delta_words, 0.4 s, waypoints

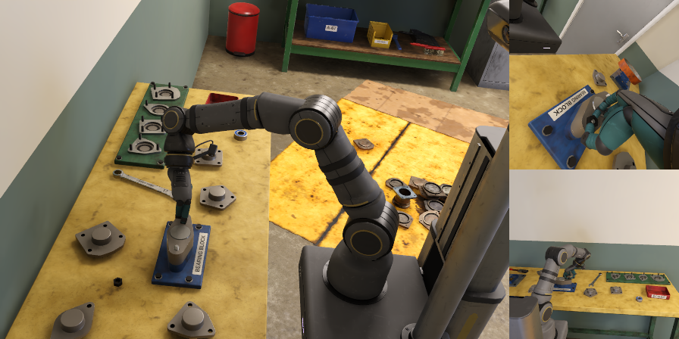R -79 770 864, 0 100 -3, 11 -3 -99, 5, tips 15 27 90, 15 51 92, 6 38 52. Base. Camera 836, 6 58 81, 99 -11 0

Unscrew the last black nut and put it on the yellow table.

R right 1 up 1 near 1 ccw 51 close 5t501515492i504485490m500500500 B500500500
